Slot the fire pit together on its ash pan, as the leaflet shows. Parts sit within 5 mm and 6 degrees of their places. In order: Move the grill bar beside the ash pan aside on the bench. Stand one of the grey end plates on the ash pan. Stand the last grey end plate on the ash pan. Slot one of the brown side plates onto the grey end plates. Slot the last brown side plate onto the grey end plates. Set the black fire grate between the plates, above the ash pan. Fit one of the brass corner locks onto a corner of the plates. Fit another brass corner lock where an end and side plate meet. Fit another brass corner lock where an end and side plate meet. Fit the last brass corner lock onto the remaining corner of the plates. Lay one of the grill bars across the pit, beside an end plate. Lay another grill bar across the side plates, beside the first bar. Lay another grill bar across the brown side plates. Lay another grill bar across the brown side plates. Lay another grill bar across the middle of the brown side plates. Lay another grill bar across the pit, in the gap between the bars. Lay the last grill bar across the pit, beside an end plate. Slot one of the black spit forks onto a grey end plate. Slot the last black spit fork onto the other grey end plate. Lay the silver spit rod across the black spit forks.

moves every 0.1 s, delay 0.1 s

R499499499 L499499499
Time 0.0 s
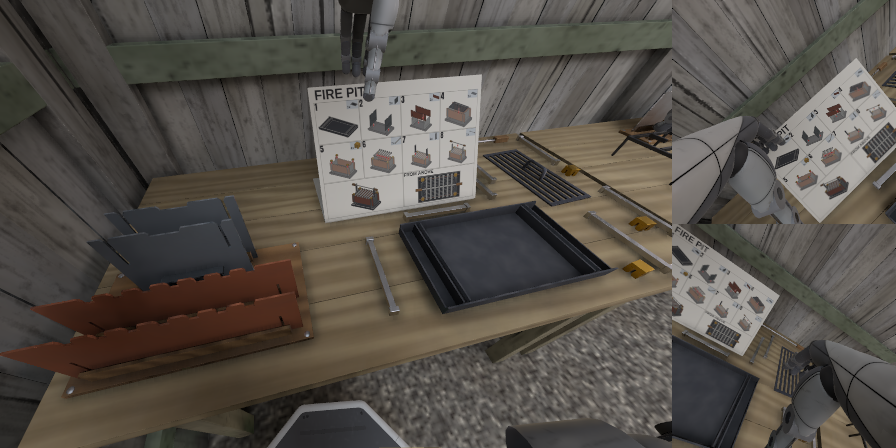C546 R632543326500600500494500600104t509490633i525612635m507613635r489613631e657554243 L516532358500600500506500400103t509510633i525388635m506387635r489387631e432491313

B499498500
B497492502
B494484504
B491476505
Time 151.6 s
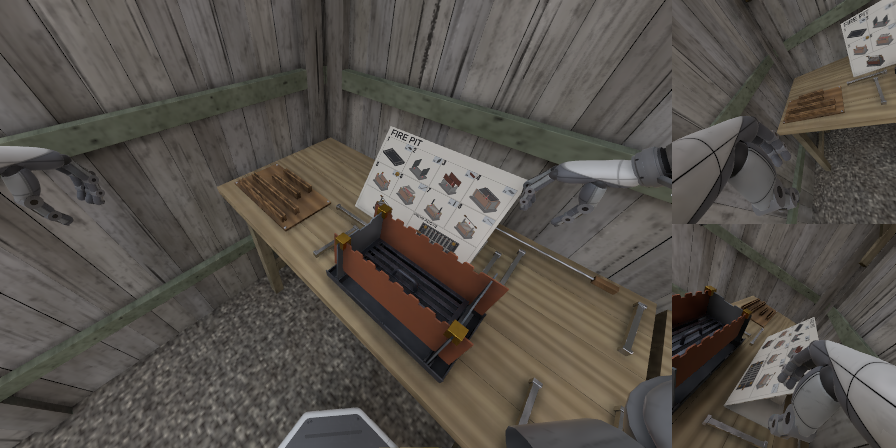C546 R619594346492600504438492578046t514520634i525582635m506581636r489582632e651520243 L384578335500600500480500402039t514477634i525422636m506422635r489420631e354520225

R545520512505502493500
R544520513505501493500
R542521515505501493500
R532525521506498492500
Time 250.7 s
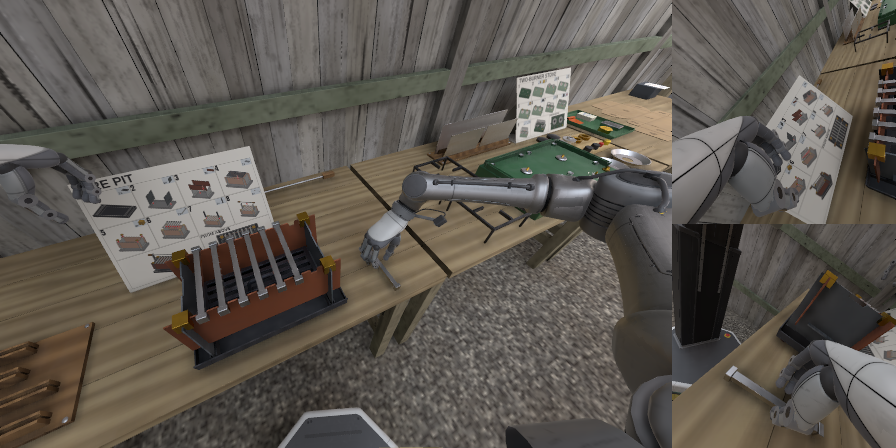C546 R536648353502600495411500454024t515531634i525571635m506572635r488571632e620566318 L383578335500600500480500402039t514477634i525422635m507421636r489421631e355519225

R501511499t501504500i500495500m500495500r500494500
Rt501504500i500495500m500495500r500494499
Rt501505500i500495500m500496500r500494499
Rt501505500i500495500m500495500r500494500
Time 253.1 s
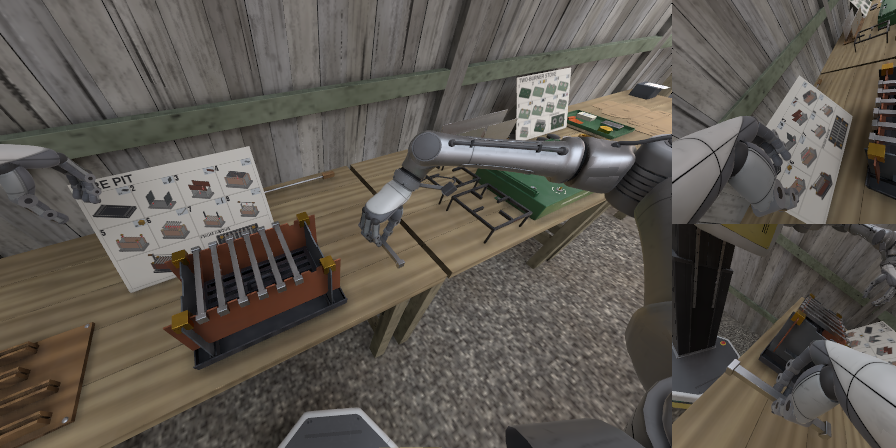C546 R531619351502600496411500455006t516538635i526560636m507561635r488561631e621553318 L383578335500600500480500402039t514477634i525422635m507421636r489421631e355519225

R460466487t502527489e477484516
R457470486499500499500t502527489r500496498e473485517
R456472485t502527490e469487518
R456473485t502527490e468489517
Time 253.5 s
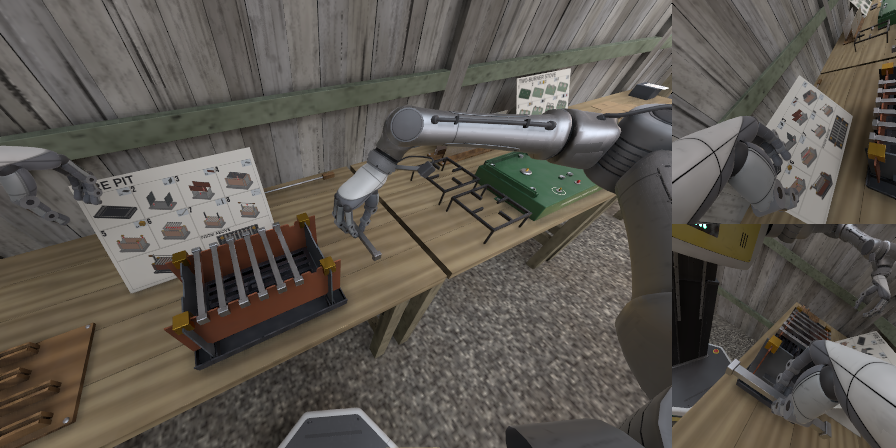C546 R514606346504600494411501455006t516538635i526560636m507561635r488560631e612546324 L383578335500600500480500402039t514477634i525422635m507421636r489421631e355519225

R456473486t502527489e466487516
R455475485t502527489e464487515
R456481485t502527489e462489514
R463499487499500500500t502527489
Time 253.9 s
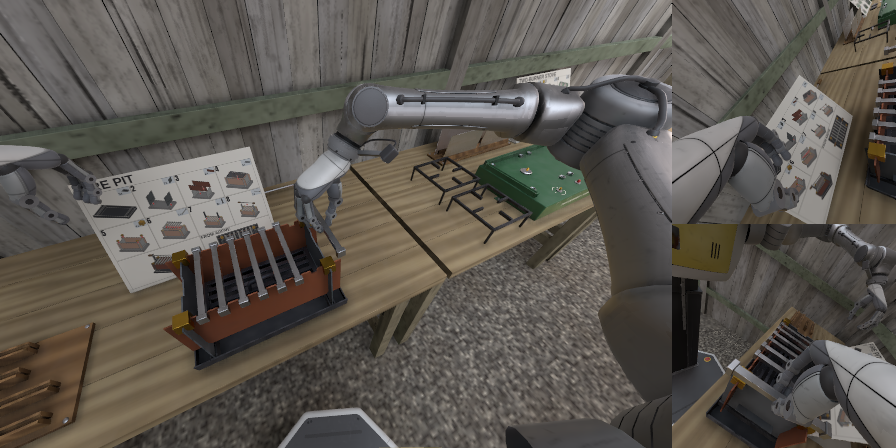C546 R494595340504600494411501455006t516538635i526560636m507561635r488560631e598540331 L383578335500600500480500402039t514477634i525422635m507421636r489421631e355519225

R473518490t502527489
R486525494t502527489
R496522497t502527489
R501512499t502526489
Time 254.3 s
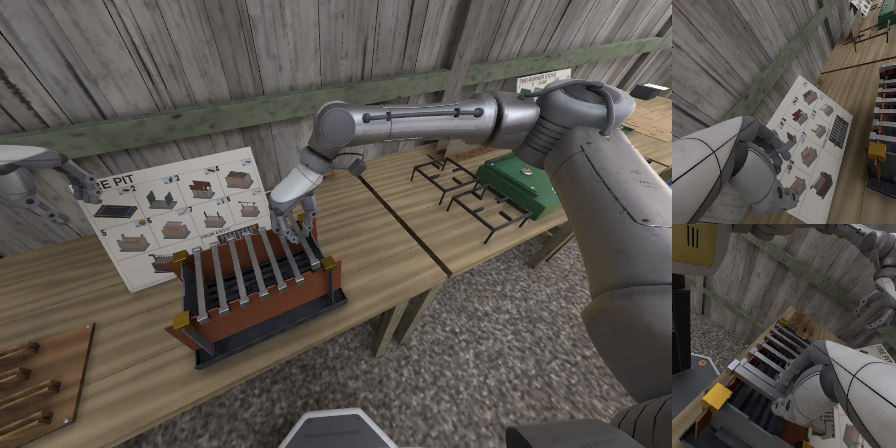C546 R484602337505600493411501455006t516538635i526560636m507561635r488560631e588542335 L384579335500600500480500402039t514477634i525422635m507421636r489421631e355519225

R502503499t502526489
Rt502526490
Rt502527490
R502500499t502527490
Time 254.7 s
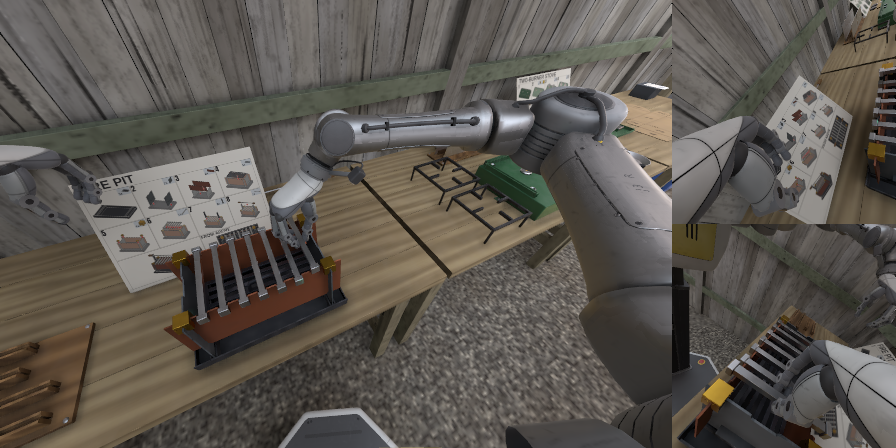C546 R484604337504600493411501455006t516538635i526560636m507561635r488560631e587544336 L384578335500600500480500402039t514477634i525422635m507421636r489421631e355519225

R503504499t502527490
R503508499500500499500t502527490
R502510499t502527489
R501510499t502527489
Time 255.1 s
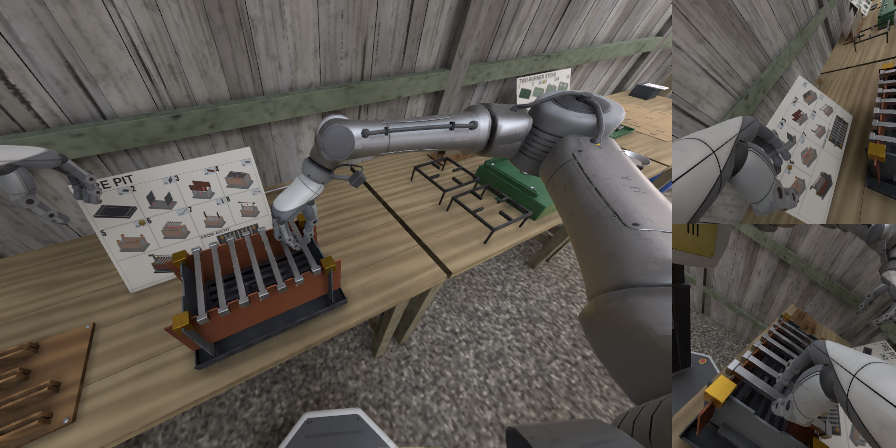C546 R484607337505600493411502455006t516538635i526560636m507561635r488560631e587545336 L384578335500600500480500402039t514477634i525422635m507421636r489421631e355519225

R501505499t502527489
R502504499t502527489m499494497
Rt502527489
Rt502527489
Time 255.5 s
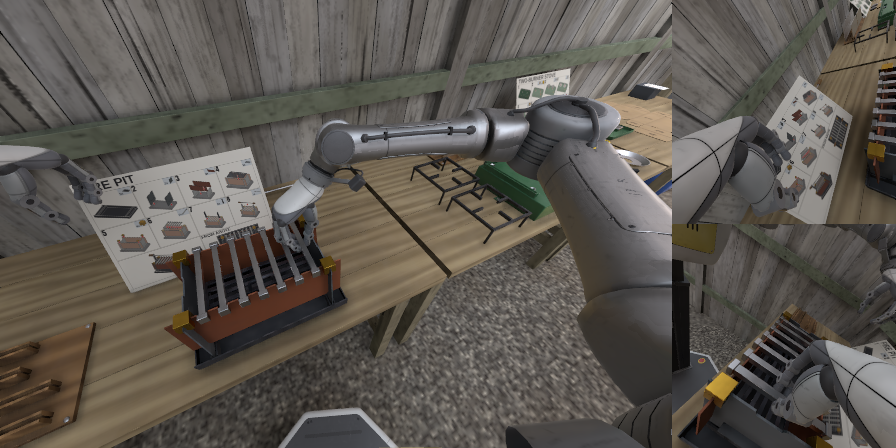C546 R484608338504600493411501455006t516538635i526560636m506560635r488560631e587547336 L384578335500600500480500402039t514477634i525422635m507421636r489421631e355519225

Rt502521492i497488495m500496498r500498499 L500499501t500497500i500501500m500502500r500501500
Rt500507498i499496498m500499499r500499500 L497498510498497500500t501495500i500504500m500505500r500504500
Rt500499500i500501500m500501500r500501500 L493498520496493501500
L488497533495490501500t500497500i500501500m500501500r500503500
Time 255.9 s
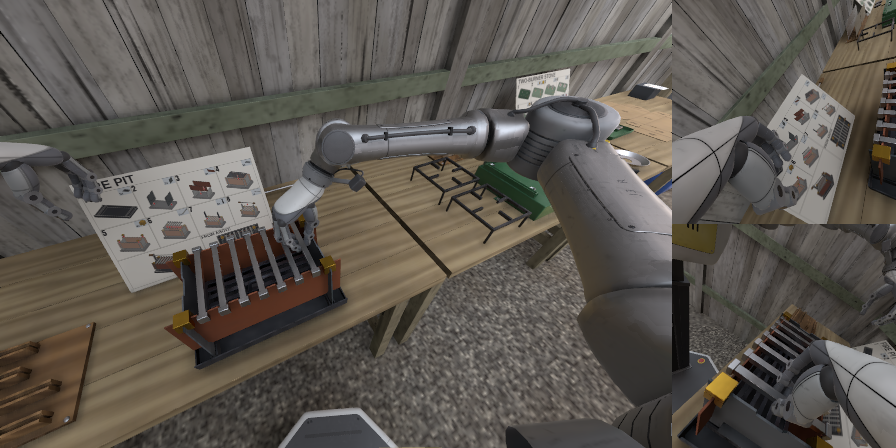C546 R484608338504600493411501455008t516537635i526561635m507560634r488560631e587547336 L382578338500600498483498401033t515474634i525424635m507424636r489423631e354520228

R502501500i500501500m500502500r500501500 L484496542494487501500t501491498i499504499m500502499
R502492500t500500499i500501500r500502500e498492500 L481496547492486501500t499500500i499500500m500501500
R502479499t500498500i500503500m500504501r500503500e499483499 L480495549492485501500t500497499i500502500m500503499
R502462499t499495500i500507500m500507501r500507500 L480495549492484501500t499504501i500499501m499500500
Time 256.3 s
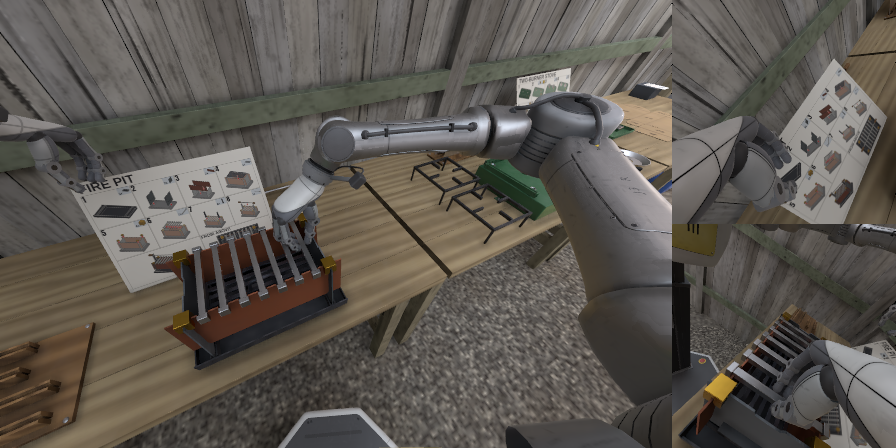C546 R484606337505600493411501455011t516536635i526563636m507562634r488562631e588546336 L375577355502599487502487401026t515469634i524426635m507426635r489425631e352527247

R505451498500501500500t499493500i499509500m500510501r500510500 L480495548492484500500m500499500
R515449499500505500500t499492499i499510500m500511500r500511501 L480496549493485500500e520513565
R526454500500510500500t499491499i499510500m500511500r500511501 L480499549493485500500e527509566
R538468502500514500500m500506500 L482509545493485500500
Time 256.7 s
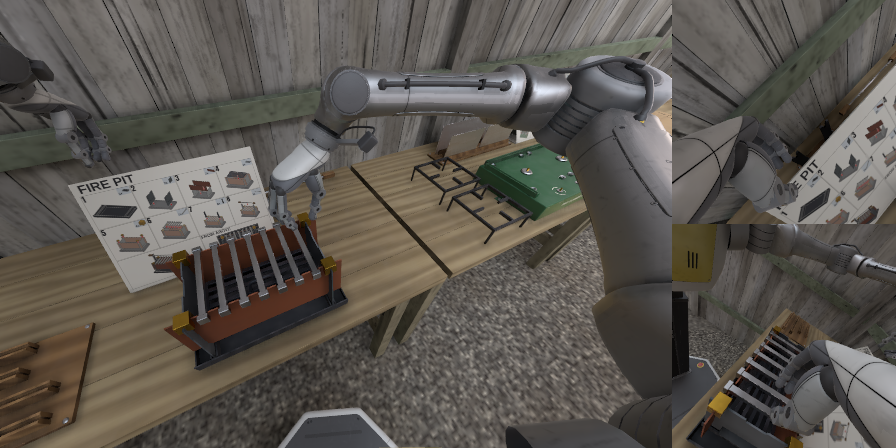C546 R488586337505600494409502459030t515528634i525574636m507574635r488574631e591535333 L366576376508597475524474406029t515472634i524426636m507426635r489425631e358534273

R547483503500518500500i500503500e546484475 L484521540494487499500
R550492503501519500500t500499500e550488470 L489535528496491500500
R550496503501519501500e548492467 L493545514498495501500
R549499502501519500500e545495465 L496548504
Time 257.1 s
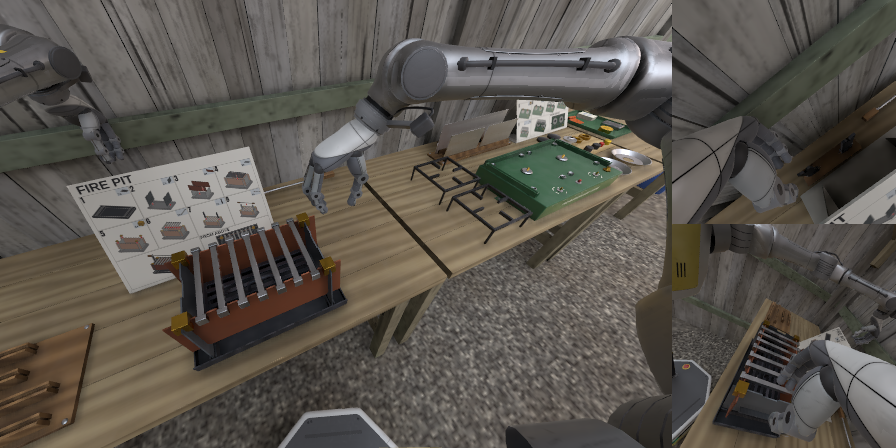C546 R507580339502600494401501484040t514523634i525579636m507579635r488579632e610527321 L360588391515594468538465414029t515472634i524426636m507426635r489425631e369539295

R549499502500519500500e542496463 L498544500
R549499503501519500500e539497461 L500535498
R550499504501519500500e535498460 L501524499
R550499504500519500500e531497459 L502512499
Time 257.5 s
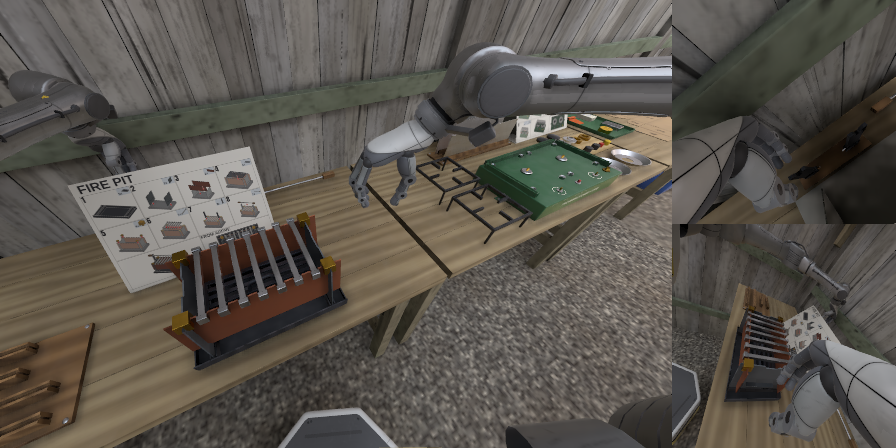C546 R528579341500600495401500513040t514523634i525579636m507579635r488579632e630524304 L359605392514594468539465415029t515472634i524426636m507426635r489425631e370548297

R550499503500519499500 L501503499
R549499503501519499500
R549499503501519499500
R549499503501519499500
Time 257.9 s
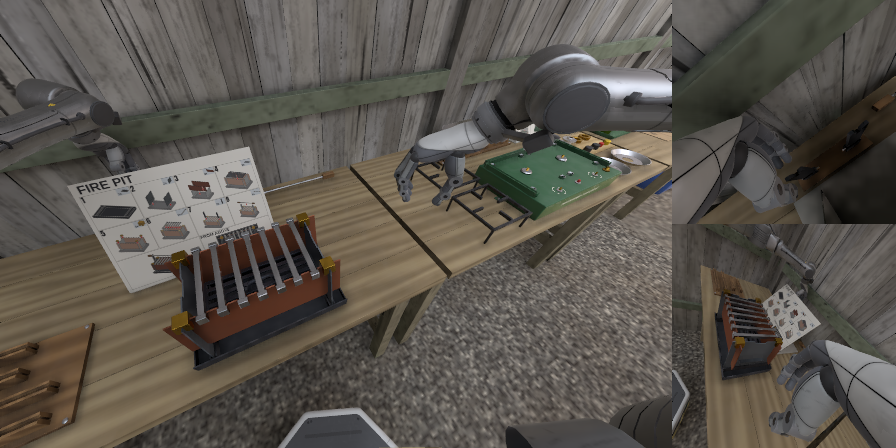C546 R549579342498600496409500541040t514523634i525579636m507579635r488579632e642523285 L359607392514594468539466415029t515472634i524426636m507426635r489425631e369549297

R549499503501519499500
R549499504501520499500
R549498504501520499500
R548498503501519499500
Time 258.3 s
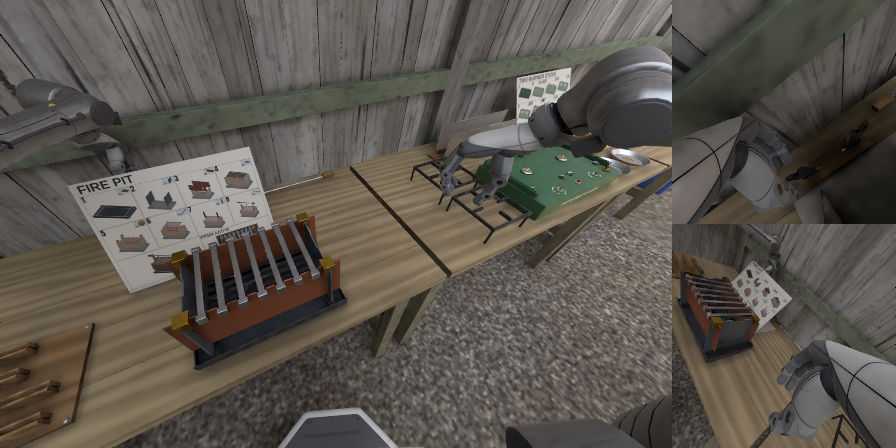C546 R570579344498600498425500566040t514523634i525579636m507579635r488579632e649523266 L359607392514594469539466414029t515472634i524426636m507426635r489425631e369549297

R548498503501519499500
R549499503501519499500
R548499503501519499500
R546499503500518498500
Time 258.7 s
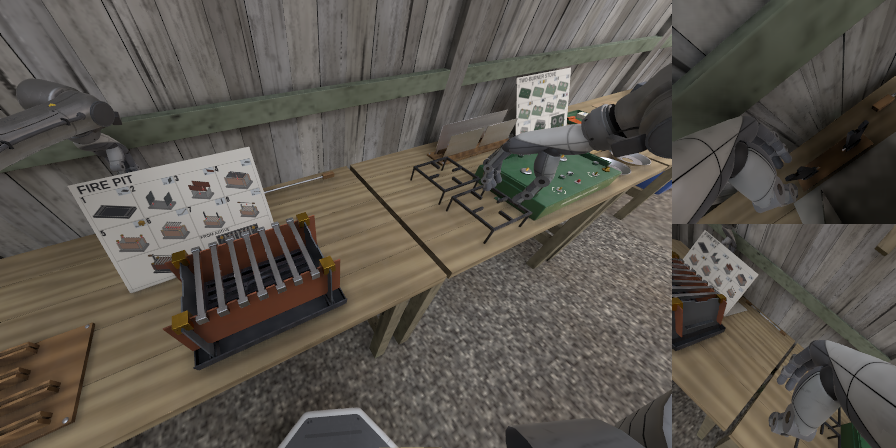C546 R591579346498600499446499584040t514523634i525579636m507579635r488579632e651522251 L359607392514594469539466414029t515472634i524426636m507426635r489425631e369549297

R542499503500517498500
R532499503501513499500
R523499501501509499500
R512499500500505499500
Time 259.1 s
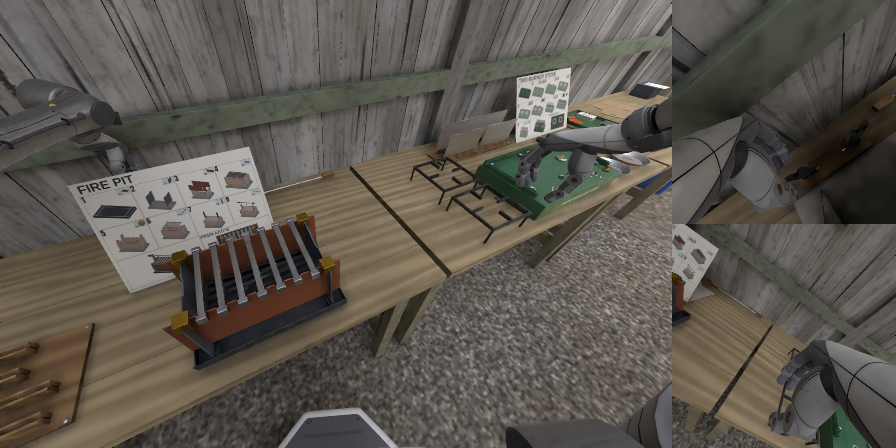C546 R607579348499600500466500594040t514523634i525579636m507579635r488579632e651521243 L359607392514594469539466414029t515472634i524426636m507426635r489425631e369549297

hold
hold
hold
hold
hold
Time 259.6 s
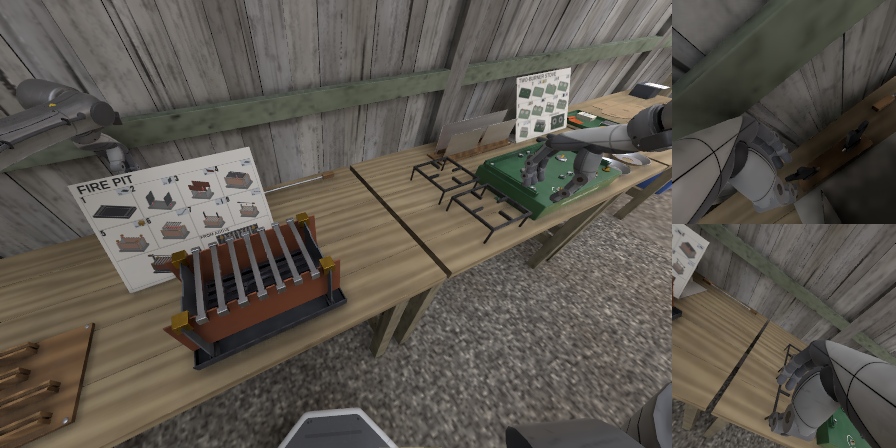C546 R609578348500600500469500595040t514523634i525579636m507579635r488579632e651521242 L359607392514594469539466414029t515472634i524426636m507426635r489425631e369549297

L501499498
R499499498
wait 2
R500499499 L501499499
hold
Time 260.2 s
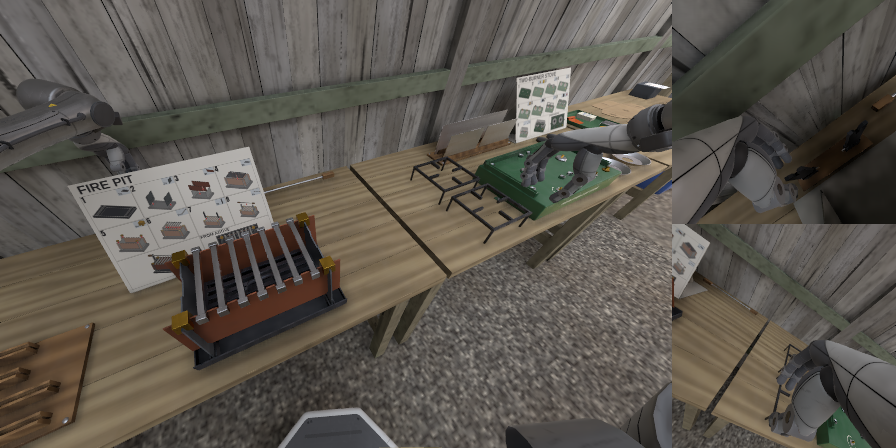C546 R609578348500600500469500595040t514523634i525579636m507579635r488579632e651521242 L359607392514594469539466414029t515472634i524426636m507426635r489425631e369549297

L500504498500499500500t501496500i500504500m500503500r500503500
L500514498t501495500i500506500m500505500r500506500
L500523498501499500500t501495500i500506500r500504500
L500527498t501496500i500506500m500505500r500504500
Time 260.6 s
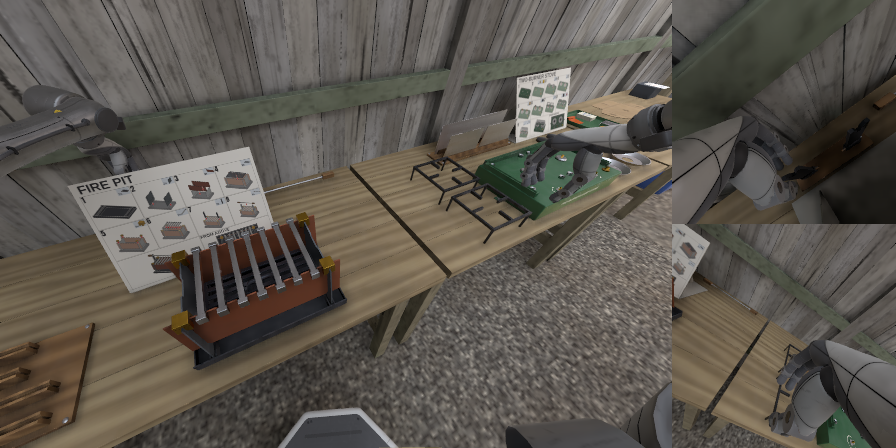C546 R608578348500600500469500595040t514523634i525579636m507579635r488579632e651521242 L359611392514594469540466415022t515468634i524430636m507430635r489430631e369551297

L500526498t501496500m500505500r500504500
L500522499t500498499i500502499m500501500r500504500
L500514499t501491497i500506498m500502499
L500505499t500501500i500501500m499500500
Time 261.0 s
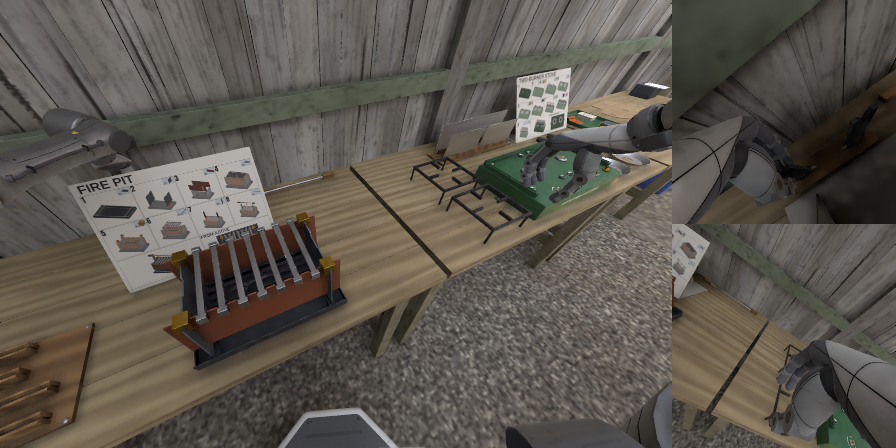C546 R609578348500600500469500595040t514523634i525579636m507579635r488579632e651521242 L359622392514594469540466415013t516464634i524435635m507434635r489434631e369556297

L500500498t500497500i500503500m500502500
Lt500492498i499505498m500503499r500505500
Lt501488497i499506498m500504499r499500500
L500499499t500493497r500505500
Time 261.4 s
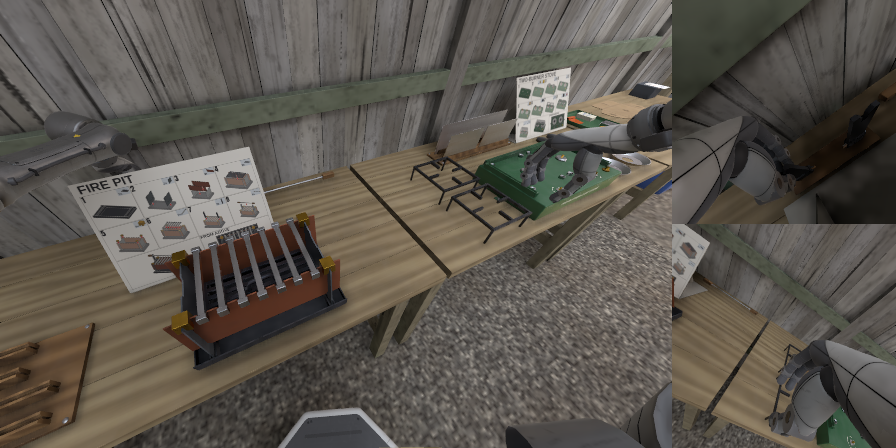C546 R609578348500600500469500595040t514523634i525579636m507579635r488579632e651521242 L359623392514594469540466415005t517459633i524439635m507436634r489437631e369557297

Lt501493500i500508498m500509497
Lt501494501m500509497
Lt501494501i500508498m500507498
Li499509497m500503499
